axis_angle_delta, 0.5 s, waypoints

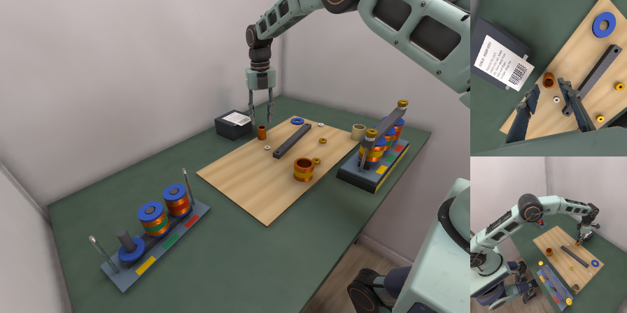R 658 -197 899, 0 1 -100, -62 -79 -1, 48. Base. Camera 130 384 1276, 64 -52 -57, -68 -73 -9

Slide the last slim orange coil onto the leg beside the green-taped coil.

position: 0.0 -0.1 -3.3; rotation: -0.83 -0.49 -0.25 0.1
base: 0.0 0.0 0.0
